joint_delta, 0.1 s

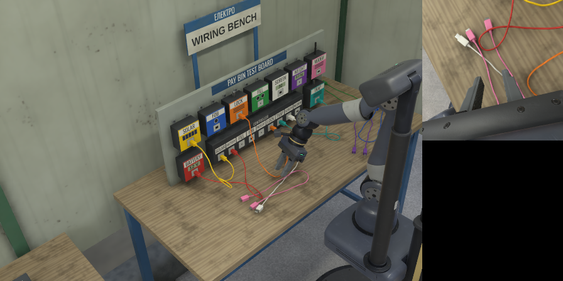R joints -14 5 113 33 51 -80, 368 176 98, 14 47 -87, 97 -26 1, 34. Torso joints 405. Base. Camera -602 1150 1242, 67 -46 -58, -62 -78 -8

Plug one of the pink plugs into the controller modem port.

R416560469519470486500 B500500500
